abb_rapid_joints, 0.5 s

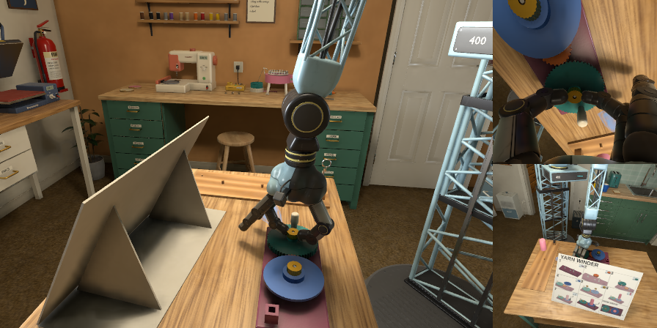R joints 1 64 -6 105 27 12 30, 653 -67 45, 0 0 -100, 50 -87 0, 20, tips 0 -23 157, 30 109 170, 0 20 159, -30 106 171. Torso joints 728. Camera 1010 380 463, -43 -81 -40, -89 46 2
MoveAbsJ [1.5,64.4,-5.9,105.1,26.7,11.9,29.9], vmax, fine, tool0;
g_MoveTo 20.3;
Set_thumb [0.0,-23.3,157.1];
Set_index [30.3,108.7,169.8];
Set_middle [0.0,20.2,159.5];
Set_ring [-30.3,106.0,171.4];
Set_torso [727.8];

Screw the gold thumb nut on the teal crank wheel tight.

MoveAbsJ [-3.3,64.9,-11.4,105.4,45.5,14.0,55.0], vmax, fine, tool0;
g_MoveTo 5.6;
Set_thumb [0.0,-18.3,154.9];
Set_index [30.3,102.8,172.8];
Set_middle [0.0,10.4,155.3];
Set_ring [-30.3,107.8,170.4];
